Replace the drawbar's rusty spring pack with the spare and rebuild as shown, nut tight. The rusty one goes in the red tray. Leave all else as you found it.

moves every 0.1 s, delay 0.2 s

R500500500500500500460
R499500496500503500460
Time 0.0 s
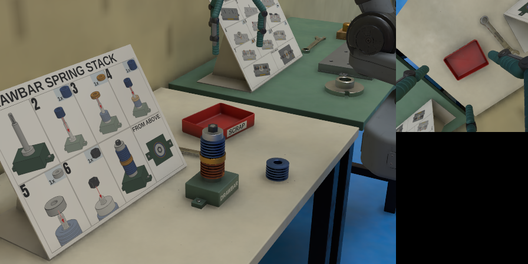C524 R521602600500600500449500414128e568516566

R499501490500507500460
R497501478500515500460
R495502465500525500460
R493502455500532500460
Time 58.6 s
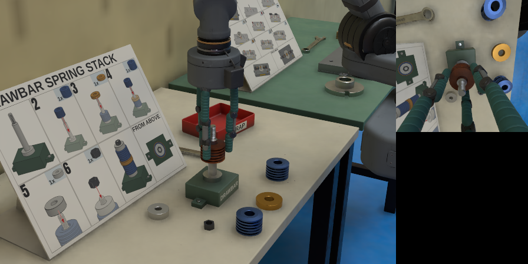C524 R508628521500600500599500511048e553518534

R500461506
R501474518
R502487531
R503497544
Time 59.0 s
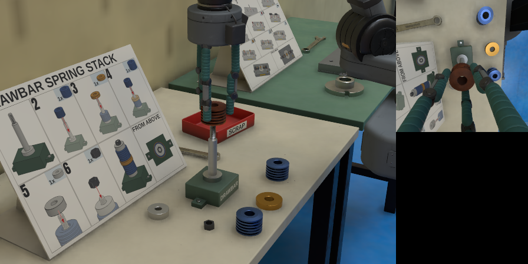C524 R509609522500600500599500510048e562513536

R504503553
R504507556
R504511555e503507525
R504515554
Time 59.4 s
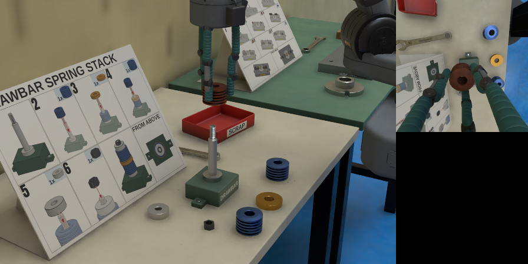C524 R510606540500600500599500511048e565513544

R504517553
R503519553
R504521552
R504521551
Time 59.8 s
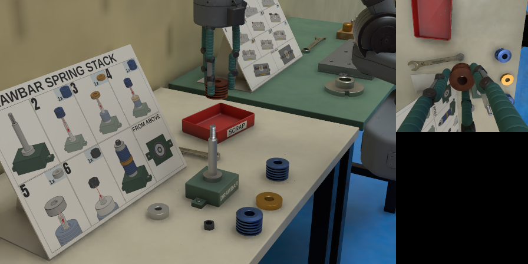C524 R512613563501600499599499511048e565516555

R504520551
R504520552
R504522550
R503528540
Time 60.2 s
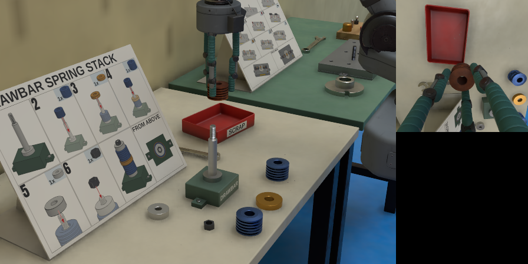C524 R514623585501600499599499511048e562521567

R502531526
R500526513
R500517504
R500507499
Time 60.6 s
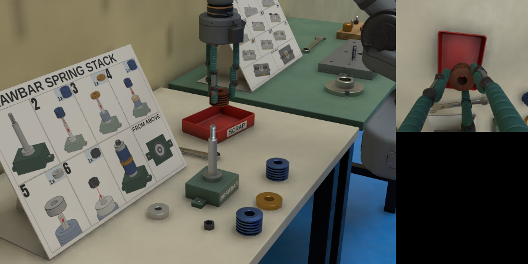C524 R515635603501600499599499510048e558529578

R500501498
hold
hold
hold
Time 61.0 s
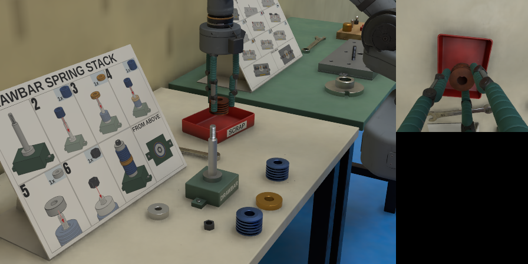C524 R515640604500600500599500511048e556532579

R500503499
R500508500
R500515500
R500518500
R501516500
